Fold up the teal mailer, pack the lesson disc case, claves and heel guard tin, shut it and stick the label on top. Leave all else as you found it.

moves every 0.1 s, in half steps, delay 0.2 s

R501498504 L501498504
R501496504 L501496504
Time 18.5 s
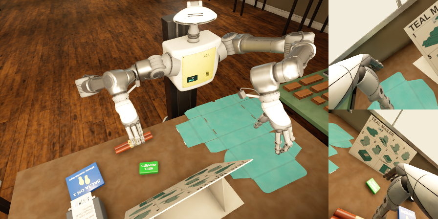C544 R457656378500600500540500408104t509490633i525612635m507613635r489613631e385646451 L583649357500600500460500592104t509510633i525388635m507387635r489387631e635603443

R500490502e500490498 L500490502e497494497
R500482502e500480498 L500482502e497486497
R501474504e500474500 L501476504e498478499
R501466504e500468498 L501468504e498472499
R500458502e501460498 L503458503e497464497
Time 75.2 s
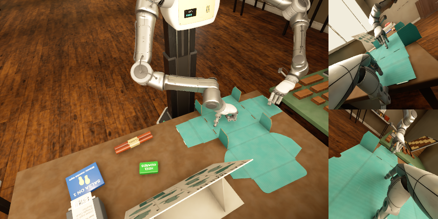C544 R567695422501600500596499529076t508487632i516611635m507547581r489543572e463626441 L639697451481597483574526562022t515475622i517422623m506453580r489456572e674597537

hold
hold
hold
Lt499503502
hold
hold
hold
hold
Lt499504501
hold
hold
Lt499504502
hold
Ri501487503
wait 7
Lt499505501
hold
hold
hold
hold
hold
Lt499504502
hold
hold
hold
hold
Lt499505502
hold
hold
Ri500487503
hold
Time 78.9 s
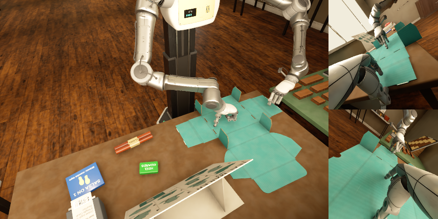C544 R567695422501600500596499529075t508488632i516611635m507547581r489543572e463626441 L639697451481597483574525562023t515476622i517422623m506453580r489456572e674597537

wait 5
L495506497
L493506496
Ri501487503 L488506495
L486506493
L486506495t500501501
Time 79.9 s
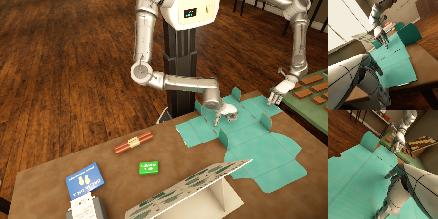C544 R567695422501600500596499529076t508487632i516611635m507547581r489543572e463626441 L638696450481597483574525562026t515479623i517422623m506453580r489456572e674597536

L489506496t500499501
Lt500498501
L493504497
Lt501497501
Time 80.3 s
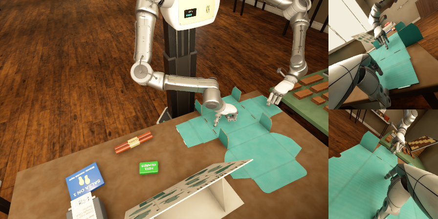C544 R567695422501600500596499529076t508487632i516611635m507547581r489543572e463626441 L637696450481597483574525562027t515480623i517422623m506453580r489456572e674597536

L493502497t501496501
hold
L493500497t501494500
L493496497
L493492497t501493499
L493484497t502492499
L493478497t502491498
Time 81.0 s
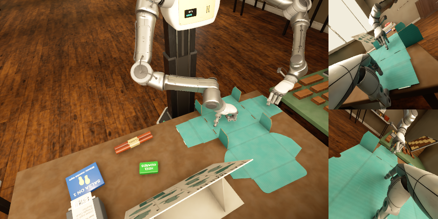C544 R567695422501600500596499529076t508487632i517611635m507547581r489543572e463626441 L637695450481597483574526562027t514480624i517422623m506453580r489456572e674596536

L491476496t502490498
L486474495500500502500e506478492
L484472494t502490498
L480470492t502490498
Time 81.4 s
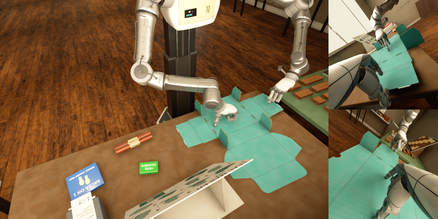C544 R567695422501600500596499529076t508487632i517611635m507547581r489543572e463626441 L636691450481597483574526562025t515479623i517422623m506453580r489456572e676592536

L477472491t502489498
L475474490499500502500
L471476492492500510500
Ri500487503 L470476495486502518500
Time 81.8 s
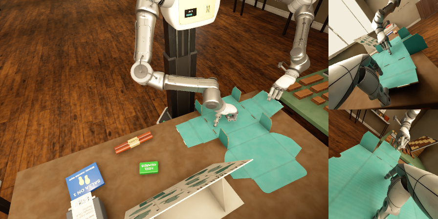C544 R567695422501600500596499529076t508487632i517611635m507547581r489543572e463626441 L634685449480597483574526562023t515477622i517422623m506453580r489456572e678587535

L473484498481502525500t502491499
L477490497480500527500
L481494496480500527500
L482494494483500523500t500499501e467572535
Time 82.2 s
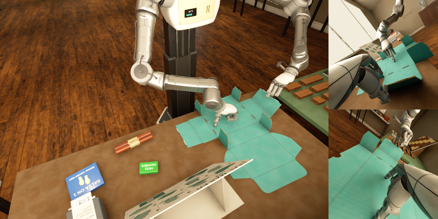C544 R567695422501600500596499529076t508487632i516611635m507547581r489543572e463626441 L629680448466590472569544557016t516470620i517422623m506453580r489456572e675597544

L480498492489498515500t500501501e476552520
L477502491t500502501e486524503
L477504489t500503501
L477506491501502498500t500503501
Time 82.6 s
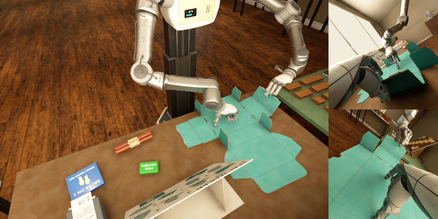C544 R567695422501600500596499529075t508487632i516611635m507547581r489543572e463626441 L625679446457583464563556553017t516471622i517422623m506453580r489456572e671607548

L482506494507506488500t500502501
L488502495513510478500t500501500
L493500496516512474500
L495500497516512474500
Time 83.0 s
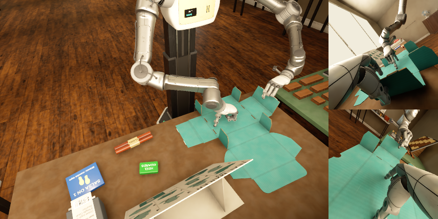C544 R567695422501600500596499529076t508487632i516610635m507547581r489543572e463626441 L622681445463588470570548553023t515476623i517422623m506453580r489456572e672603543

L495500497518512471500e519424434
L495502497518512471500
L495500497518512471500
L496500499518512471500e500424422
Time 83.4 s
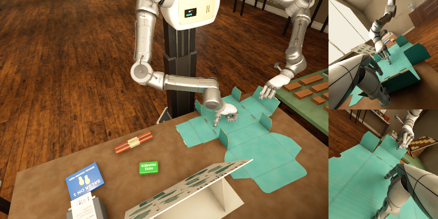C544 R567695422501600500596499529076t508487632i516610635m507547581r489543572e463626441 L622682446479596484582527551024t515477622i517422623m506453580r489456572e676589531

L495500497518512471500t501497500
L495502497518512471500
L493502497518512471500
L495502497516510472500
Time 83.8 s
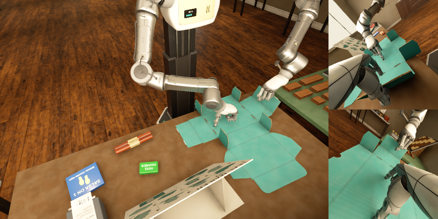C544 R567695422501600500596499529076t508487632i516610635m507547581r489543572e463626441 L622683446498600497589503545024t515477623i517422623m506453580r489456572e675575515

L497500497510508481500
Lt501497499
L500498500501500498500
hold
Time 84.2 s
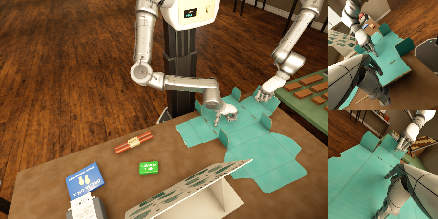C544 R567695422501600500596499529075t508487632i516611635m507547581r489543572e463626441 L623683446511599505591488540023t515476623i517422623m506453580r489456572e672571507

hold
L498500499
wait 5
Ri501487503 Lt500499500
hold
hold
hold
hold
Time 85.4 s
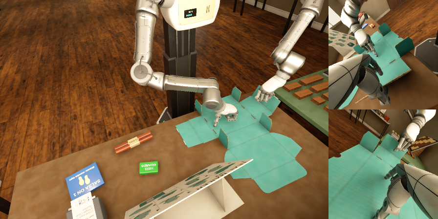C544 R567695422501600500596499529075t508487632i517610635m507547581r489543572e463626441 L623683446511599505591488540022t515476622i517422623m506453580r489456572e672570507

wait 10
Ri500487503
Lt500499499
hold
hold
hold
hold
hold
Lt500498500
Lt500500501i500503500
Li500505500
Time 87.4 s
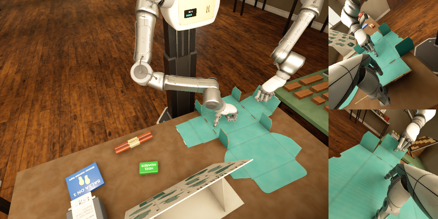C544 R567695422501600500596499529075t508487632i516610635m507547581r489543572e463626441 L623683446511599505591488540023t515477622i517422623m506453580r489456572e672570507

hold
Li500505500
Lt500499499i500505500
hold
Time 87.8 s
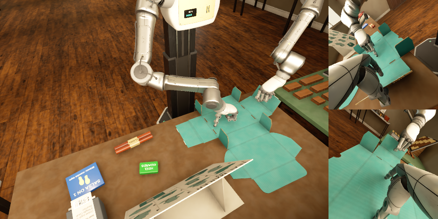C544 R567695422501600500596499529075t508487632i516610635m507547581r489543572e463626441 L623683446511599505591488540022t515478623i517427624m506453580r489456572e672570507

Li500505500
Lt500499500i501505500
Li501505500
Li501505500
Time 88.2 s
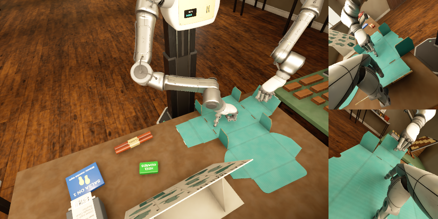C544 R567695422501600500596499529075t508487632i516610635m507547581r489543572e463626441 L623683446511599505591488540019t515478622i518432624m507453580r489456572e672570507

Li500505500
Li500505500
Li500505500
Li500506500
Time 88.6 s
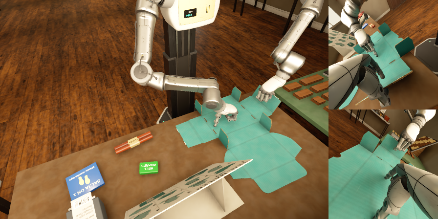C544 R567695422501600500596499529075t508487632i516610635m507547581r489543572e463626441 L623683446511599505591488540017t515479622i519438624m507453580r489456572e672570507

Li501506500
Lt500496499i500502498r500500499
Lt501492498i501504496m500500498r500500497
Lt501488497i502507494m500500496
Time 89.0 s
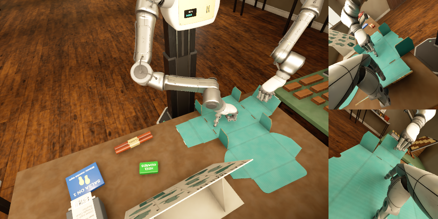C544 R567695422501600500596499529075t508487632i516610635m507547581r489543572e463626441 L623683446511599505591488540014t515478622i520444624m507453580r489456572e672570507

Lt501488498i502508496r500500497
Lt501489498i501506497m500500497r500500497
Lt500491499i500504499m500500497r500500497
Lt501490499i501506499m500500497r500500497
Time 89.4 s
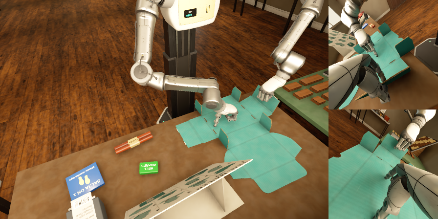C544 R567695422501600500596499529075t508487632i516610635m507547581r489543572e463626441 L623683446511599505591488540000t517469621i522451618m507453576r489456568e672570507

Ri501487503 Lt500490498m500500497r500499497
Lt501489498i502507497m500500497r500499497
L498494499499500504500t501488497i502507496m500500497r500499497
L495476497493500514500t501488497m500500497r500499497
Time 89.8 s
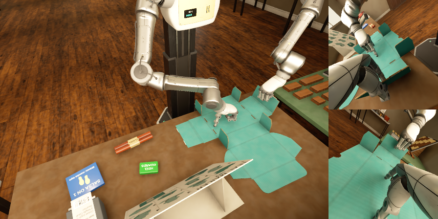C544 R567695422501600500596499529075t508487632i516610635m507547581r489543572e463626441 L623683446511599505591488540000t517468622i521452620m507453573r489455564e672570507

L491462496492500516500t501489497m500500497
L480454492496500511500t501489497i502508495m500499498r500499498e506482507
L468456487500500502500t501490496i502508494m500499498e496466482
L459458483503500493500t500490497i502509494m500499499
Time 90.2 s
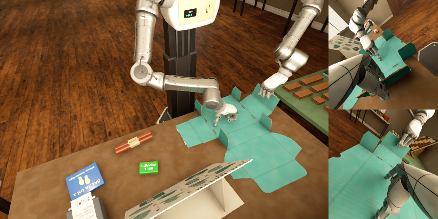C544 R567695422501600500596499529075t508487632i517610635m507547581r489543572e463626441 L620676445502600500591498541000t517467622i521451621m507453569r489454561e674569511

L452464481505500486500t500490496m500499499
L447470478508500484500t500490497
L445476478509500479500t500489496i502509493
L443482477509500477500t500490497
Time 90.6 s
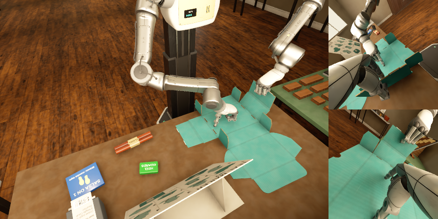C544 R567695422501600500596499529075t508487632i517610635m507547581r489543572e463626441 L612670442508600503591491540000t517466622i521451621m507451568r489454560e672563505

L452488481508500480500t500490496e460496444
Re505512511 L473492490t500490496i502510492e476494467
L491494496t500490496
Ri500487503 Lt500490496
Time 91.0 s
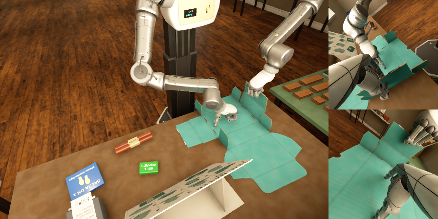C544 R567695422501600500596499528075t508487632i517610635m507547581r489543572e463626441 L603667438522597510589476539000t517465622i521451621m507451567r489454560e663560492

Lt500490497
Lt500490497
Lt500490496
Lt500490496
Lt500490496
Lt500490496
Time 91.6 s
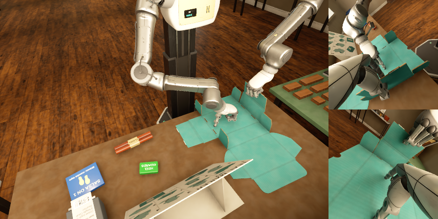C544 R567695422501600500596499529075t508487632i517610635m507547581r489543572e463627442 L603667438522597509589476539000t517465623i521451621m507451567r489454560e664560492

Lt499490496
L498500500t500493498i502507495
Lt500498499i500502498
L498498499t500501500i500499500
hold
L500498500t500501500i500499501
hold
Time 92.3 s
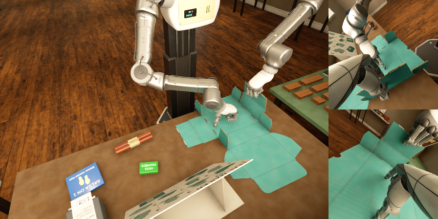C544 R567695422501600500596499529075t508487632i516610635m507547581r489543572e463627441 L602667438522597509589476539000t517467623i521450621m507451567r489454560e663560492

Lt500503499i500497501
Lt499507499i499491501m500500502r500501504
Lt498511499i498483501m500502508r500503506
Lt498514499i497480501m500501506r500502508
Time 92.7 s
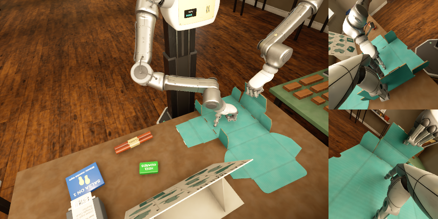C544 R567695422501600500596499529075t508487632i516610635m507547581r489543572e463627441 L603667438522597509589476539004t516469622i521448622m507451567r489454560e664560492

Lt497515501i497482500m500500507r500501506
Lt498512501i498489500m500500506r500500505
hold
Lt499503502
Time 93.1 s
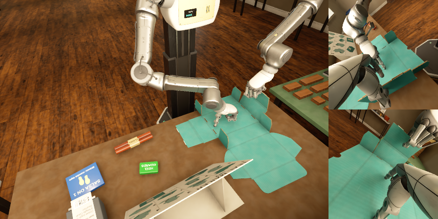C544 R567695422501600500596499529075t508487632i516610635m507547581r489543572e463627441 L603667438522597509589476539031t514486622i517426623m507452575r489456569e664560492

Lt500500502m500500501r500500501
Lt500498502m500500501
Lt501496501
Lt501495500
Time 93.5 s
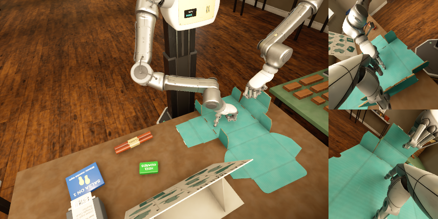C544 R567695422501600500596499529075t508487632i516610635m507547581r489543572e463627441 L603667438522597509589476539038t513491624i517423623m507453579r489456571e664560492

Lt501494500
Lt501494500
Lt501495500
hold
